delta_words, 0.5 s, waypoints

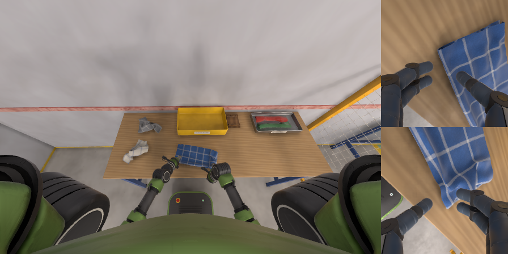R 147 922 216, 7 87 48, 47 -45 76, 35, tips 0 -26 145, 12 25 146, -12 25 147. L -102 925 269, 7 94 33, 60 -30 74, 34, tips 0 26 146, 12 -25 147, -12 -25 147. Base. Head 0 58. Camera 978, 0 85 53, 100 0 0

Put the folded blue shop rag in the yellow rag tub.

R right 3 up 26 away 8 tipnear 5 cw 14 tipleft 8 open 7t500497500i500503500m500503500 L right 8 up 28 away 2 tipnear 7 cw 10 tipleft 5 open 7t500503500i500497500m500497500 B500500500
